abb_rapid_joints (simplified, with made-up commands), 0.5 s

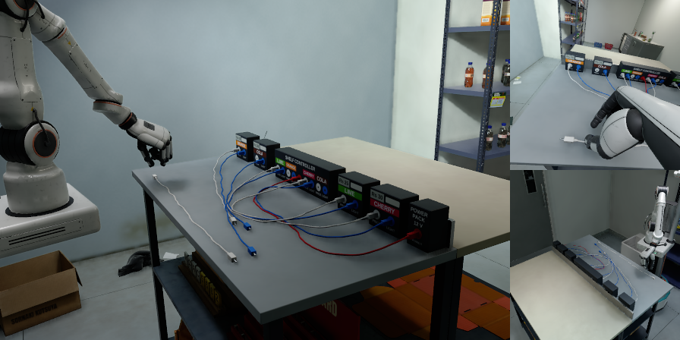R joints -29 -3 144 -90 21 136, 494 193 79, 14 35 -93, 89 -45 -3, 7, tips 21 46 177, 22 87 178, 9 62 105, -14 57 94, -31 56 84. Torso joints 528. Base. Camera -145 -1286 492, 56 78 -28, 80 -60 -4
MoveAbsJ [-28.5,-3.2,144.5,-90.0,20.8,136.5], v10, fine, tool0;
g_MoveTo 6.7;
Set_thumb [21.3,46.3,176.6];
Set_index [22.0,86.6,178.3];
Set_middle [9.1,62.0,105.4];
Set_ring [-14.0,57.0,93.9];
Set_little [-30.6,55.9,84.4];
Set_torso [527.5];
Set_base [0.0,0.0,0.0];

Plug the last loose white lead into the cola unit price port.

MoveAbsJ [-32.9,2.2,143.4,-104.5,20.7,152.3], v150, fine, tool0;
g_MoveTo 6.5;
Set_thumb [21.3,46.5,176.6];
Set_index [21.4,87.2,178.1];
Set_middle [9.0,62.0,105.5];
Set_ring [-14.1,57.7,93.2];
Set_little [-30.4,55.9,84.5];
